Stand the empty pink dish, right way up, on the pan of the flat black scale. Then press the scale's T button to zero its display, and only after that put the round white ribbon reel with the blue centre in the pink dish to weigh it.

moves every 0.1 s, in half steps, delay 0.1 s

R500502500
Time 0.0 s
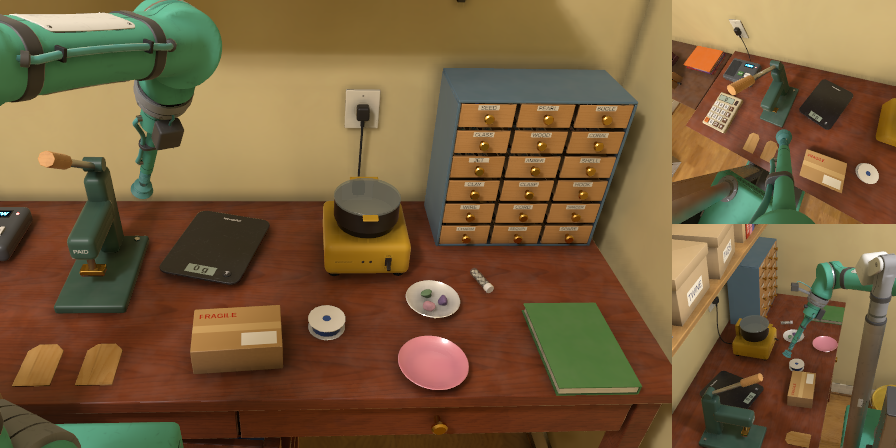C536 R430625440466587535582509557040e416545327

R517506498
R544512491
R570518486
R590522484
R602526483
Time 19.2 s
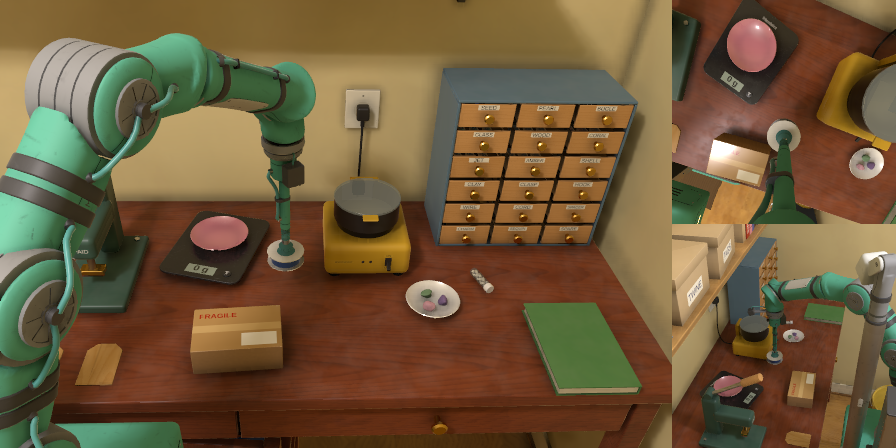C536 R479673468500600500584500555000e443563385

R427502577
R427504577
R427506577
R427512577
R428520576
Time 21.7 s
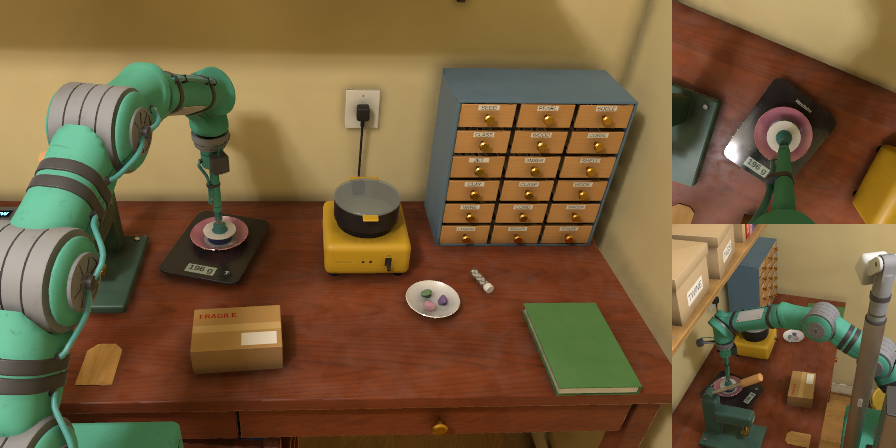C536 R443692504500600500583500555040e431586413

hold
R500490497501500501500
R499472496504500502500
R500458494513500507500
R497458491521500513500
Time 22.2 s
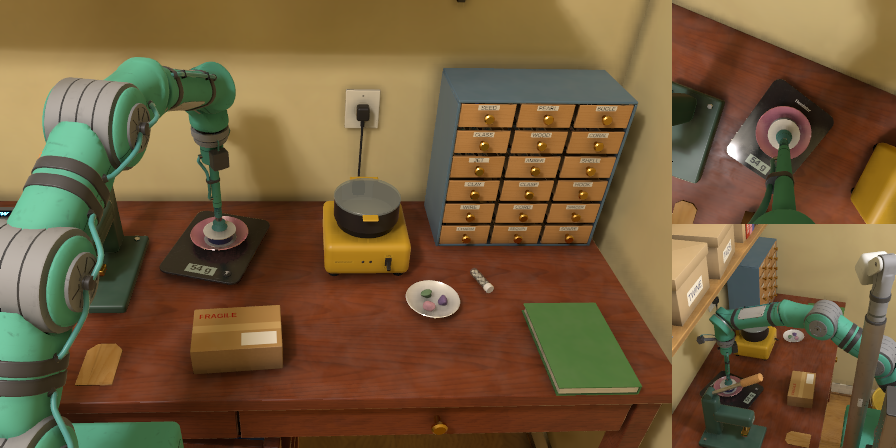C536 R443686504497600505583500555040e431581409

R499460487526500519500
R498462486528500521500
R498464483529500519500
R496466479529500519500
R498468474529500519500
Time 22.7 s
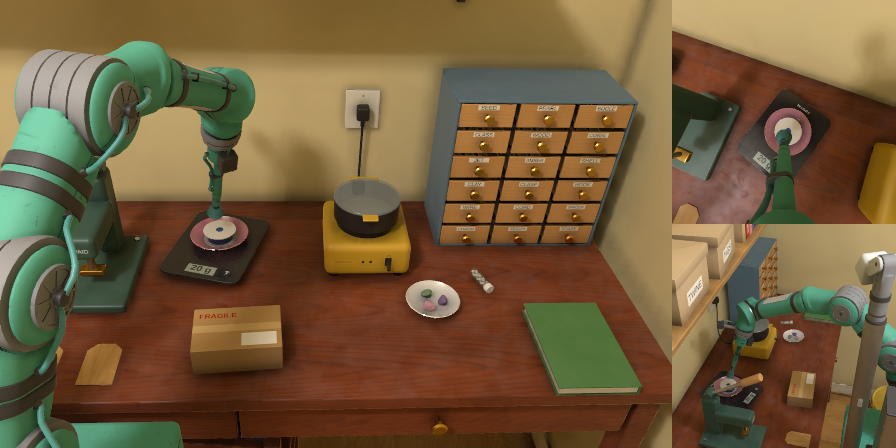C536 R443677500482594527583500555040e434570395

R497470473531500521500
R495472472531500521500
R495474469528500521500
R494476467528498521500
R493478466529498519500
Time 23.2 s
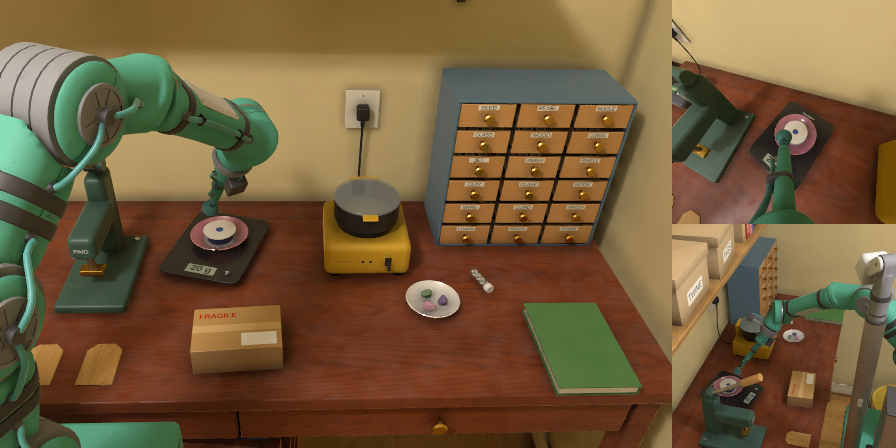C536 R442668491464576553583501556040e437561374

R493480466529500519500
R494482464529500519500
R497488473524500516500
R498494489513500507500
hold
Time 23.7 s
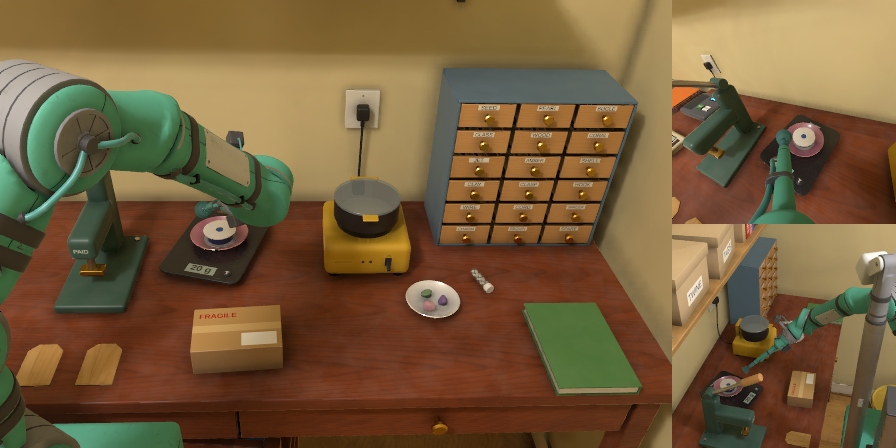C536 R441664484455557568583501555040e438562366

R499502499
hold
hold
hold
hold
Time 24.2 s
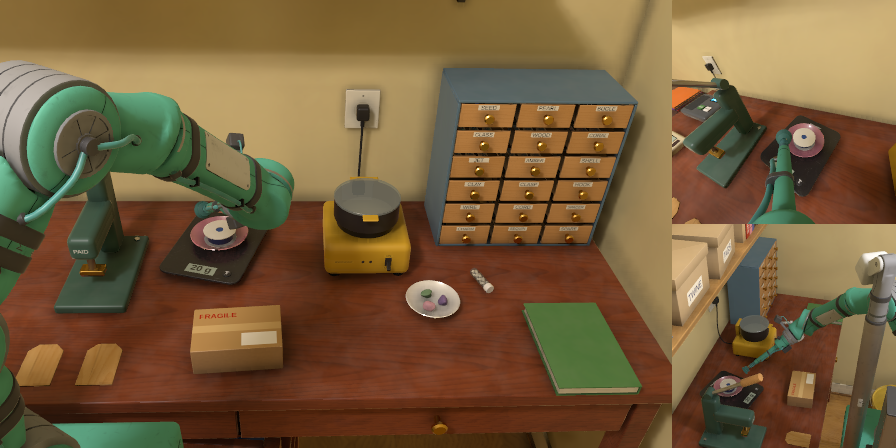C536 R441664484454557568583501555040e438562366

hold
hold
hold
hold
hold
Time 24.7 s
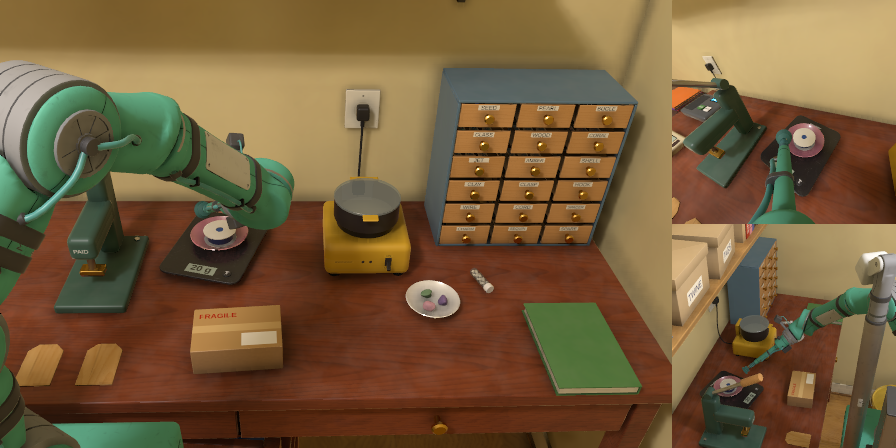C536 R441664484454557568583501555040e438562366

done
